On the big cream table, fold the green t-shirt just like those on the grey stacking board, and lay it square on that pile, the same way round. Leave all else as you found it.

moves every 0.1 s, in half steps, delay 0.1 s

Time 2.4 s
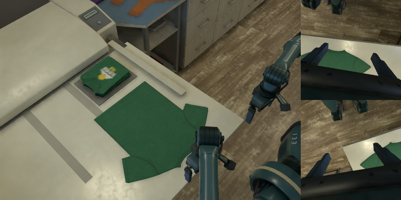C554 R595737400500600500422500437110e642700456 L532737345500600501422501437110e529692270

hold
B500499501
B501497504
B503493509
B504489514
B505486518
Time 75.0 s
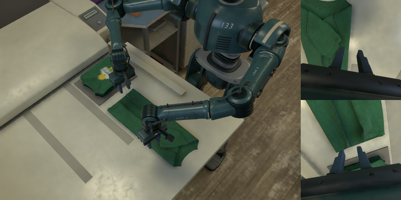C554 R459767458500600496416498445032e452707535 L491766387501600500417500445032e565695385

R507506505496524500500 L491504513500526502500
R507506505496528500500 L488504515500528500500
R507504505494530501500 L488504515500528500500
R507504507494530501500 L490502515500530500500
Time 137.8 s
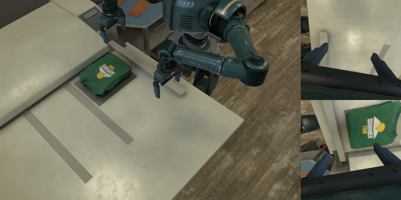C554 R450729512500600500435500424110e418692578 L508738435500600500428500431110e578683407

hold
hold
hold
hold
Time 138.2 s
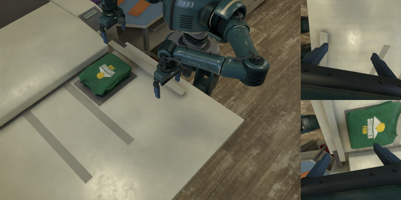C554 R450729512500600500435500424110e418692578 L508738435500600500428500431110e578683407

hold
hold
hold
hold
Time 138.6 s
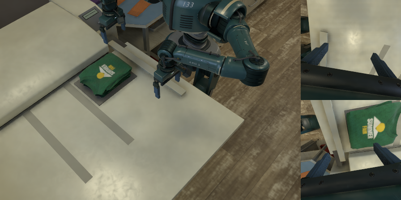C554 R450729512500600500435500424110e418692578 L508738435500600500428500431110e578683407

done
